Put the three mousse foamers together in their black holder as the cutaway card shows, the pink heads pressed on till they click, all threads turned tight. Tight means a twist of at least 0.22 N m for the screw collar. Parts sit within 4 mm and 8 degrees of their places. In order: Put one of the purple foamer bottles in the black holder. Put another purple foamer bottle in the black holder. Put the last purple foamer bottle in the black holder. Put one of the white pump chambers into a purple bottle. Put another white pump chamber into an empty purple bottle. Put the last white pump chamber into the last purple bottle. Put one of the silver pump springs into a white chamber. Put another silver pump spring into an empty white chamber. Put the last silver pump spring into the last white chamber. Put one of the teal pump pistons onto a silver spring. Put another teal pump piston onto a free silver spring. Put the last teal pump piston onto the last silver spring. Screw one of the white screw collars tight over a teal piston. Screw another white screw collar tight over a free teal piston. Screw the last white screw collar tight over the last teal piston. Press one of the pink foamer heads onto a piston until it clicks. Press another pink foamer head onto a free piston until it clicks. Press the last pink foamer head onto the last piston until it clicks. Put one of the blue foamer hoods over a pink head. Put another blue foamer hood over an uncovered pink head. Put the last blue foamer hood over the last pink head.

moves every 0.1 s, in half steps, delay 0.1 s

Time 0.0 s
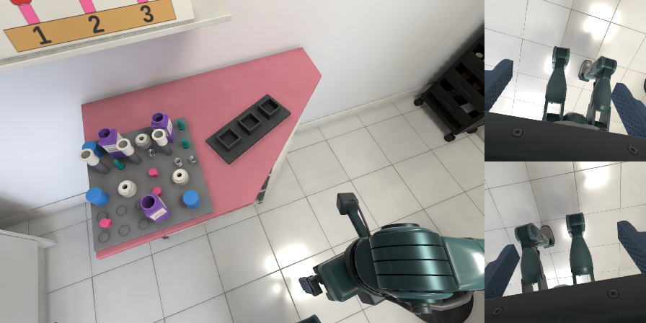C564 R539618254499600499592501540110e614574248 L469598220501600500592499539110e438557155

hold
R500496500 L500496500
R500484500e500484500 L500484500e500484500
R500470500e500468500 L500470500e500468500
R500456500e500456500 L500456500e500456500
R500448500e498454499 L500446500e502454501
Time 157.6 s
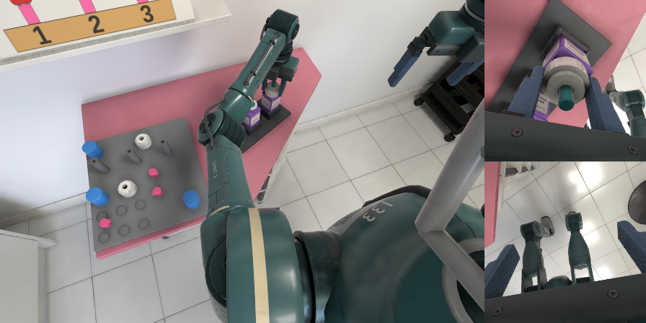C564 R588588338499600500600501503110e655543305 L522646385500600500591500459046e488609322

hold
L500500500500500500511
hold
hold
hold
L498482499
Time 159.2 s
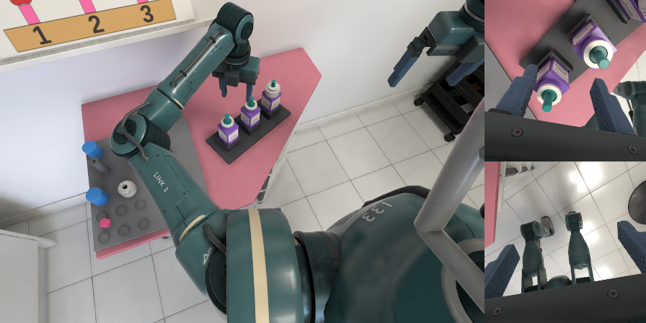C564 R588588338499600500600501503110e655544305 L491631364500600501597500475060e451596309

L406502435498488499500e428490420
L406504438498488499500e433490414
L401508441498486499500
L398514452497486500500
L396520463499486502500
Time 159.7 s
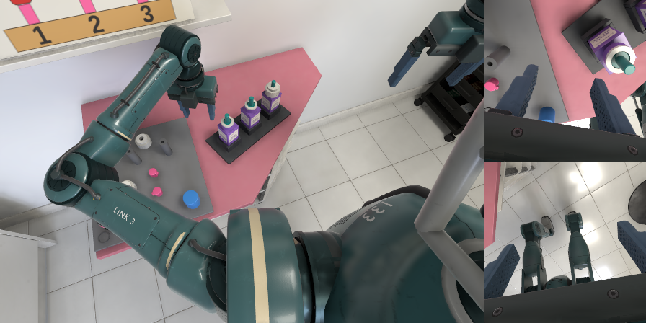C564 R588588338499600500600501503110e655544306 L464632347501600500599499488060e429592283

L395530478500486500500
L395538490500486500500
L397546504500486500500
L401552515499488502500
L403554522499488502500
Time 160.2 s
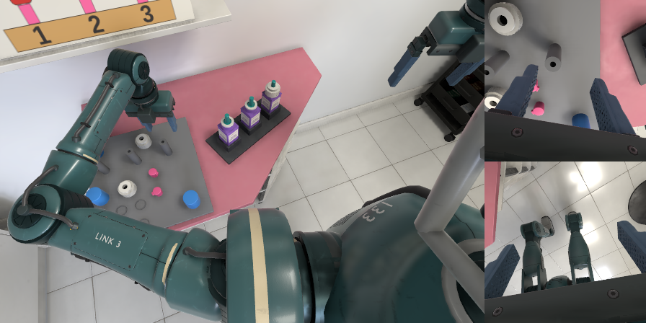C564 R588588338499600500600501503110e655544305 L440641345501600500600499499060e425591273

L405556526502486501500
L416556525502488501500
L434556519502490501500
L459546513500494503500
L481528508
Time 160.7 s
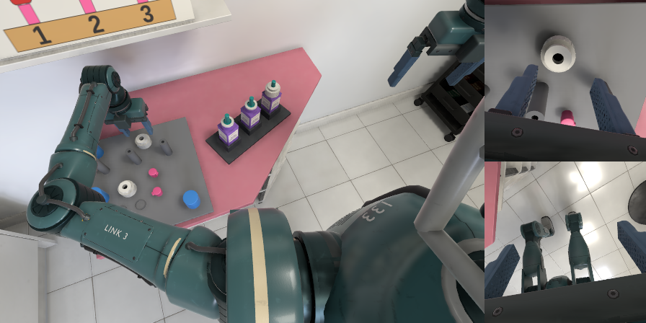C564 R588588338499600500600501503110e655544305 L418655350501600500600499510060e427596276

L498512503
hold
hold
hold
L499522502
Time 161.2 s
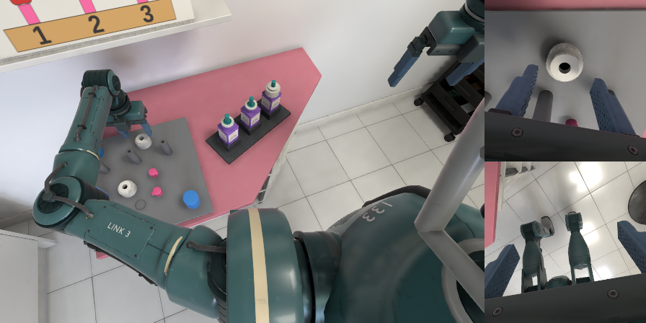C564 R588588338499600500600501503110e655544305 L417658351500600500600500510060e428597278

L498542503
L499554504
L500550503
L500536500
L498520499
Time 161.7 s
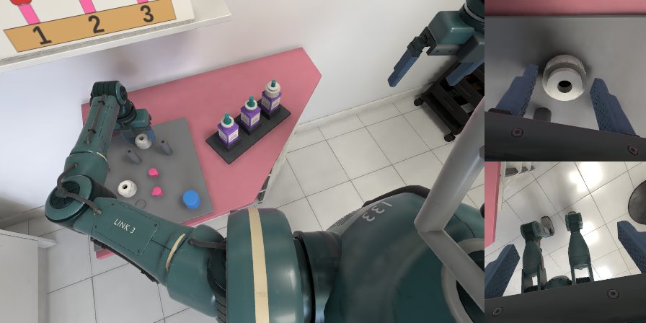C564 R588588338499600500600501503110e655544306 L417668351500600500600500510060e429600280

hold
hold
L502500501500500500475
hold
L500500500
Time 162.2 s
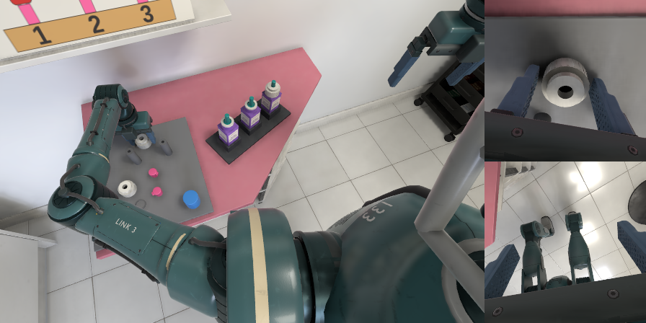C564 R588588338499600500600501503110e655544306 L417670352500600500600500510053e430601280

hold
hold
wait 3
L513482503500496500500
L531464507500490500500
L557452512500480500500
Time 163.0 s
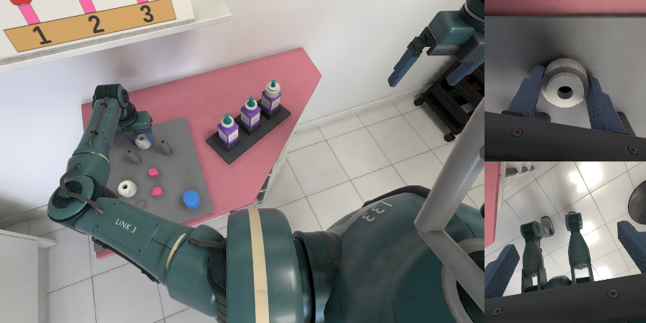C564 R588588338499600500600501503110e655544306 L417669352500600500599500511046e430601280

L580452515498472499500
L593454518498466499500
L596454521500464500500e508492522
L599454520500464500500
L599454520498466499500
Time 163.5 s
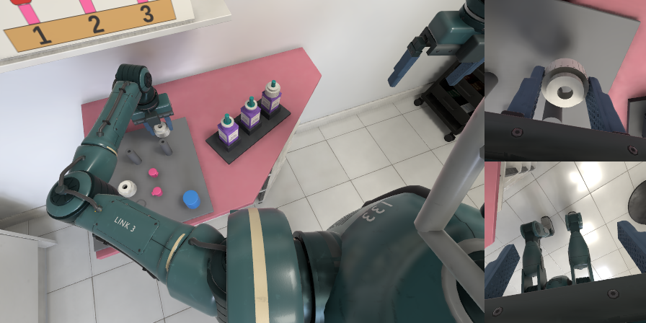C564 R588588338499600500600501503110e655544306 L437657356499600500594500535046e430599282

L599456520498466499500
L597456519500464500500
L599456517500464500500
L599456517500464500500
L597456519500466500500
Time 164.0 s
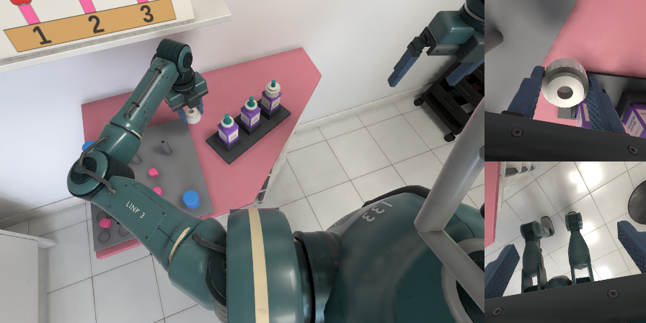C564 R588588338499600500600501503110e655544306 L463645361499600500578500563046e436599292

L597456519500466500500e543490555
L599454520500464500500
L599456520501464498500e550476556
L597460519501466498500e552466554
L593468518500466500500e551460548
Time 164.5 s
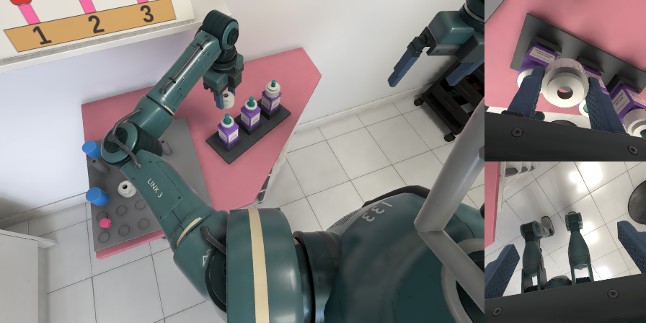C564 R588588338499600500600501503110e655543306 L489634366500600501554500584046e448597307

L573498515500472500500e542484534
L547530509501482498500e526504518
L520536503501492498500
L506520502
L500508500500500500500
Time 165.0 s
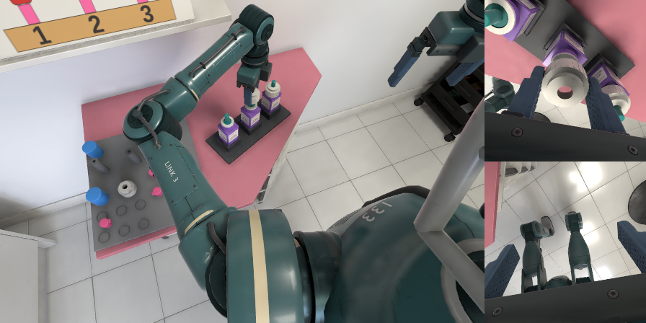C564 R588588338499600500600501503110e655544305 L505635369500600501536499593046e457593314

hold
L500500500
hold
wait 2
L498502499
L497508498497500500500
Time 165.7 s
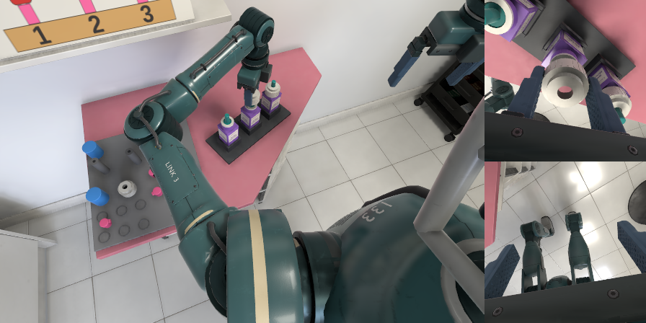C564 R588588338499600500600501503110e655544305 L505635369500600501536499593046e457594314

L497512498
L498512499
L500508500500492500500
L500508500500480500500
L500510500500468500500
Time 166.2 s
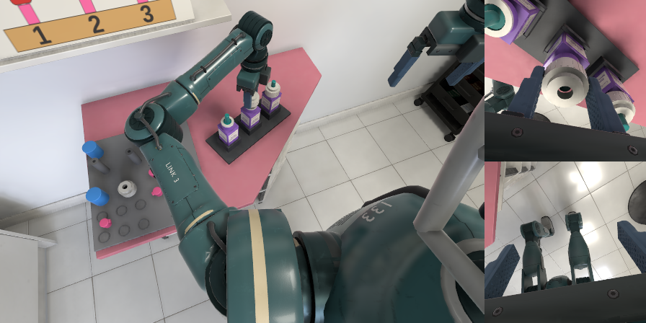C564 R588588338499600500600501503110e655544305 L504638369500600499534501594046e457595314

L500510500500464500500
L500510500500464500500
L500508500500464500500
L500508500500464500500
L500508500500464500500
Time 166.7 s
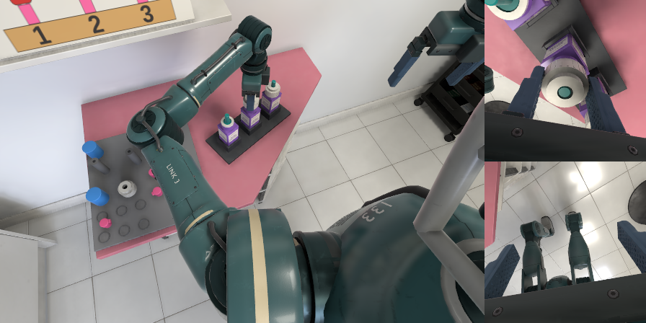C564 R588588338499600500600501503110e655544305 L504640369500600499504501600046e457597314

L501508498500464500500
L501508498500464500500
L500508500500466500500
L499508502500466500500
L500508500500470500500
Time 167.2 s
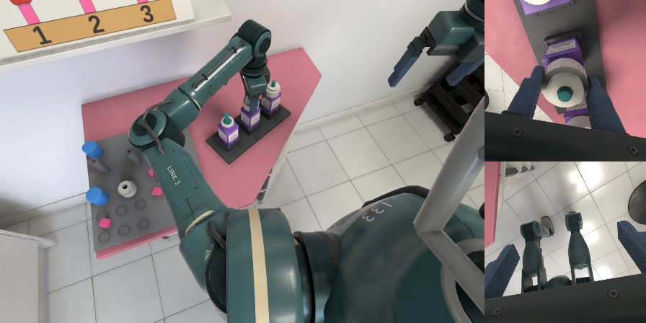C564 R588588338499600500600501503110e655544305 L505642369501600499472501596046e457599313

L500510500
L500510500
L500506500
hold
hold
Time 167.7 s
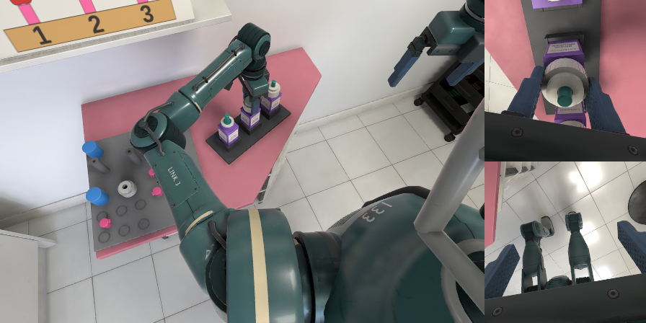C564 R588588338499600500600501503110e655544305 L504644369501600500459500591046e457600313

L500504500500514500500
L500504500500550500500
L500504500500582500500
L500504500498596499500
L500502500498600499500
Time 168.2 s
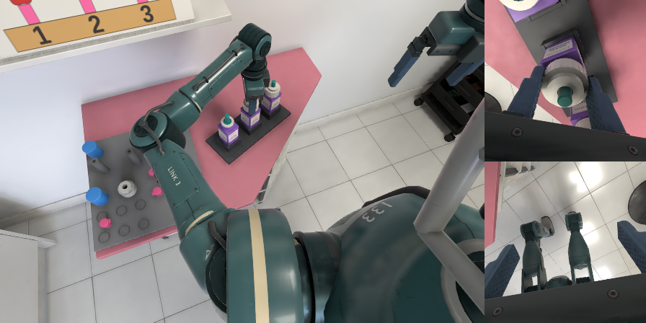C564 R588588338499600500600501503110e655544305 L505644369500600500497500600046e457600313

L500504500500600497500
L500504500501600498500
L500502500500598500500
L500502500500598500500
L500504500498598499500
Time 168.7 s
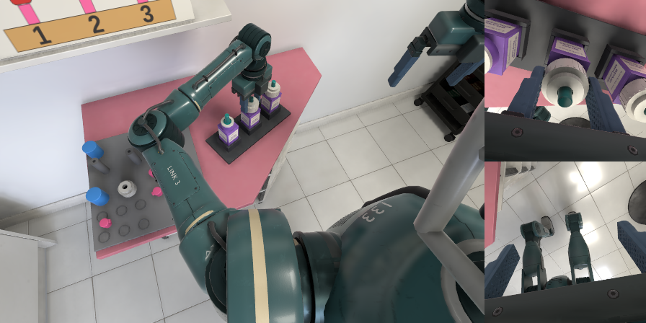C564 R588588338499600500600501503110e655544305 L505644369500600500575500566046e457599313

L498504499500598500500
L498502499500598500500
L498502499500598500500
L498504499498598499500
L498504499500596500500
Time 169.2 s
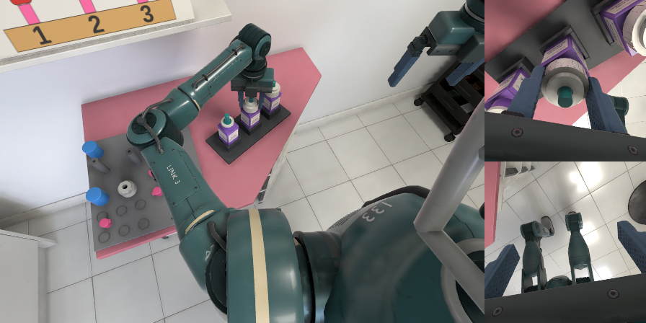C564 R588588338499600500600501503110e655544305 L505644369501600500599499483046e457598313

L498504499500596500500
L497504500500598500500
L497502500500598500500
L497504500500598500500
L497504500500596500500
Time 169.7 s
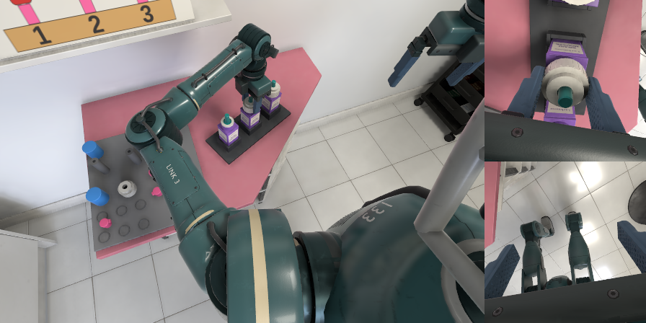C564 R588588338499600500600501503110e655544305 L505644369501600500551499414046e456597313

L497502500500596500500
L500502500500598500500
L500504500500598500500
L498504499500596500500
L497502500501598498500
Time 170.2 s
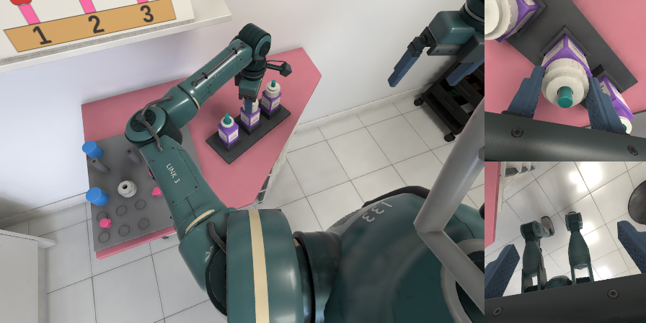C564 R588588338499600500600501503110e655544305 L505644369501600499467500406046e457596313

L497502500501598498500
L500504500500598500500
L500504500500598500500
L500504500501598498500
L499502502501598498500
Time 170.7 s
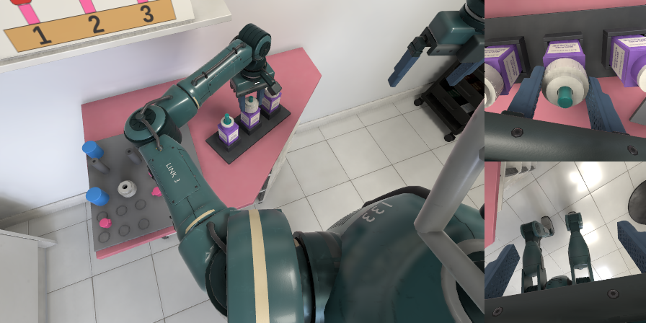C564 R588588338499600500600501503110e655544305 L505644369500600499406500465046e456596313

L500504500501598498500
L500504500500596500500
L500502500500588500510
L500502500500554500508
L500502500501520498500
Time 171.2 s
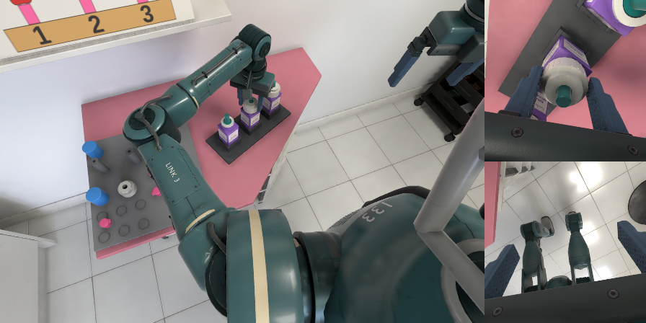C564 R588588338499600500600501503110e655544305 L505645369500600499411500545053e456595313

L500498500
L500496500500492500500
L500496500499456502500
L500498500499420502500
L500500500500404500500
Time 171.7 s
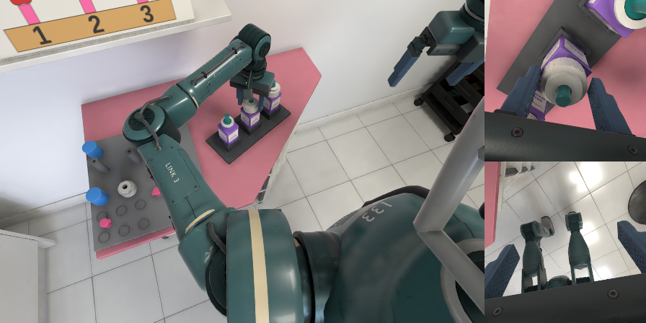C564 R588588338499600500600501503110e655544305 L505644369500600499404500529054e456595313

L500500500500402500500
L500502500499400502500
L502500501499400502500
L502500501500402500500
L500500500500400500500
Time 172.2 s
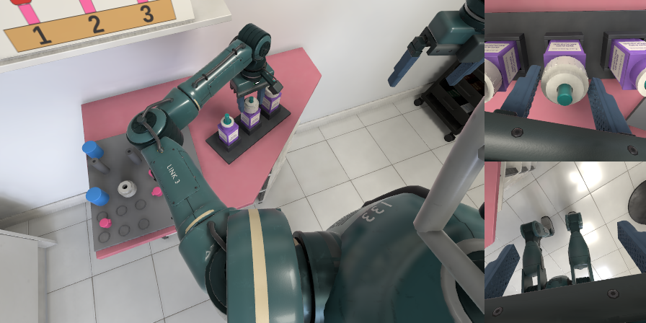C564 R588588338499600500600501503110e655544305 L505644369500600500417500444054e457598313

L501500498499402502500
L501500498499400502500
L500500500499400502500
L500502500500400500500
L500500500500400500500
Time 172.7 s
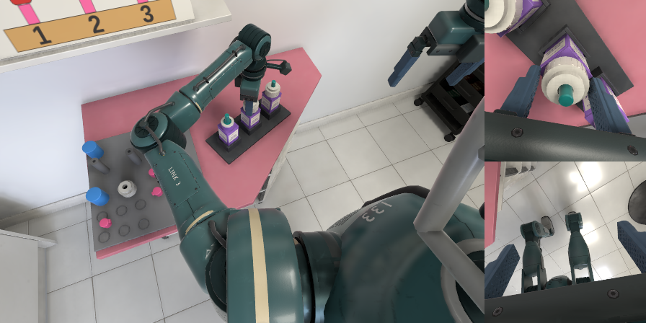C564 R588588338499600500600501503110e655544305 L505644369500600500491500400054e457600313

L500500500499402502500
L500500500497402500500
L500502500499400502500
L500500500499400502500
L501500498500402500500
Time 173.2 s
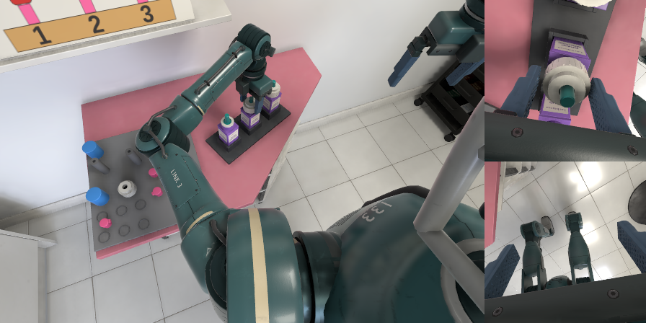C564 R588588338499600500600501503110e655544305 L504645369500600499572500431054e459604313

L500500500500400500500
L500500500499400502500
L503500500499402502500
L502500501499400502500
L500502500499402502500
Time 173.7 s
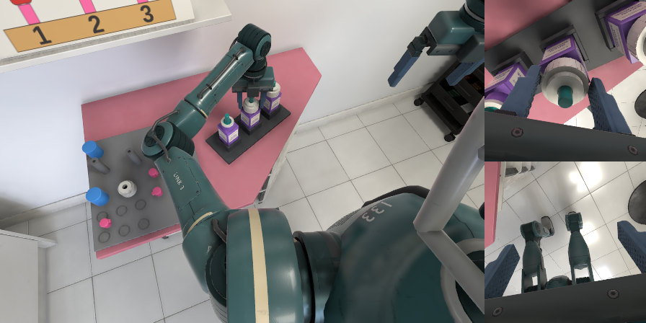C564 R588588338499600500600501503110e655544305 L505644369500600499598500522054e461608312

L500500500500400500500
L501500498500400500500
L500500500499402502500
L500500500499402502500
L500502500499400502500
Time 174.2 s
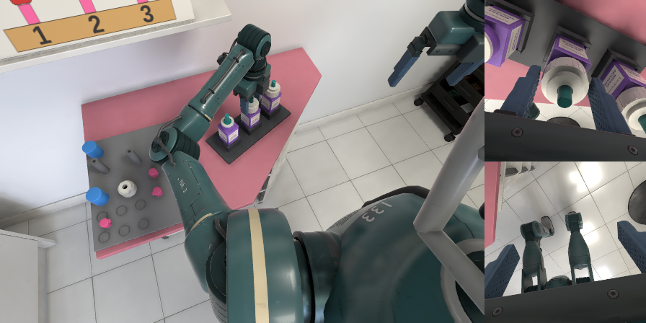C564 R588588338499600500600501503110e655544305 L504644369500600499544500590054e463613312

L501500498499400502500
L501500498499400502500
L502500501500402500500
L500502500500406500487
L500500500499436502500
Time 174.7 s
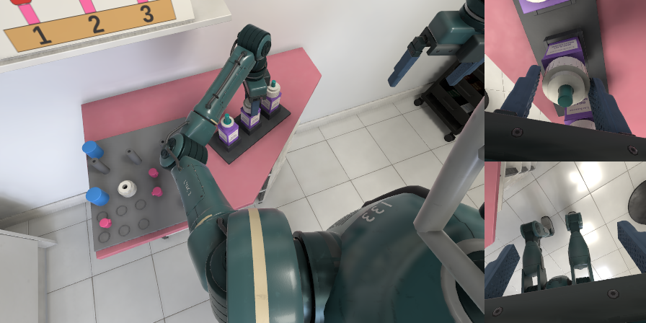C564 R588588338499600500600501503110e655544305 L504644369501600500458501591051e467618311

hold
L500500500500496500500
hold
L500502500500500500493
L500504500
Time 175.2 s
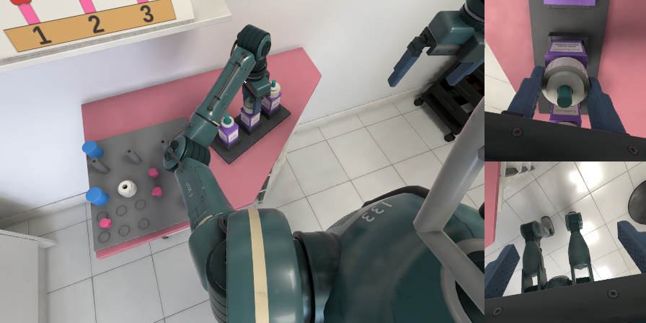C564 R588588338499600500600501503110e655544305 L505645369501600499448501585046e468619311

L500506500
hold
hold
L500504500
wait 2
L500504500500518500504
L500504500501554498500
L500504500501584498500
L500504500501596498500
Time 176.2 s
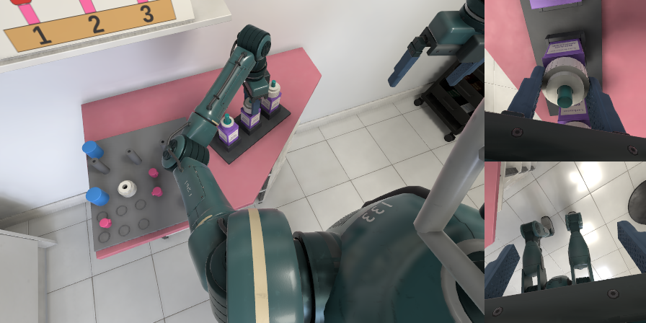C564 R588588338499600500600501503110e655544305 L505645369501600500470501595046e467618311

L500504500501600498500
L500504500501600498500
L499504502501598498500
L499504502501598498500
L499504502501598498500
